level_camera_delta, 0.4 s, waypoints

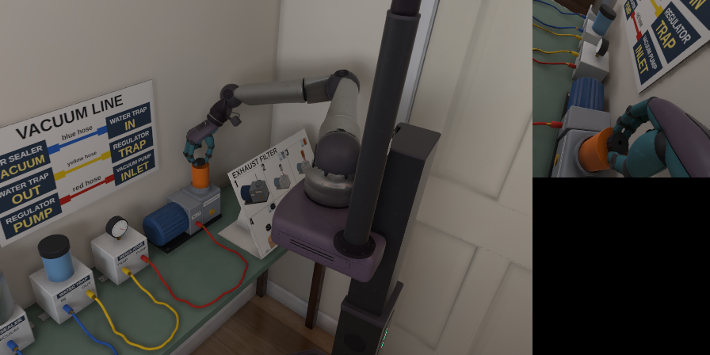R -171 779 1287, 0 100 -1, -90 -1 -44, 22, tips 16 28 124, 24 66 124, 5 65 125, -10 40 59, -21 40 53. Base. Camera 1015, 3 54 84, 100 -6 0

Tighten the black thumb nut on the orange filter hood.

R500501499500521500485t502528489i498489497m500483492r500501498l500501498 B500500500
